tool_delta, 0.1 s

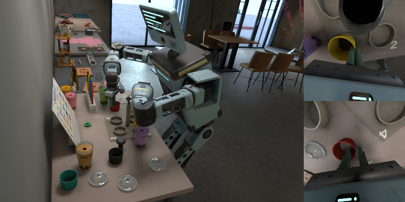R -195 724 1311, 3 100 9, -32 9 -94, 22. L 3 719 1140, -1 100 -8, 14 8 99, 3. Base. Camera 784, 5 46 89, 99 -10 0

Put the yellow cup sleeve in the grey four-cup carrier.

R500501514 L499501513500500500497 B500500500
